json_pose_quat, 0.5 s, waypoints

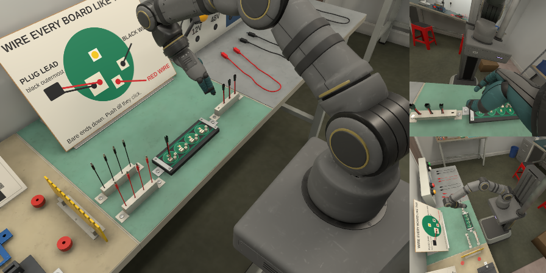R 449 -76 124, -16 -40 -90, -88 47 -5, 13, tips 13 21 104, 13 57 105, 6 36 62. Base. Camera 18 404 635, 47 -49 -73, -75 -66 -4
{"arm": {"position": [0.449, -0.076, 0.124], "rotation": [0.174, 0.498, -0.839, 0.135], "gripper": 0.013, "thumb": [0.013, 0.021, 0.104], "index": [0.013, 0.057, 0.105], "middle": [0.006, 0.036, 0.062]}, "base": [0.000, 0.000, 0.000]}

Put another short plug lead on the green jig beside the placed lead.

{"arm": {"position": [0.456, -0.114, 0.103], "rotation": [0.184, 0.649, -0.719, 0.164], "thumb": [0.013, 0.022, 0.104]}}
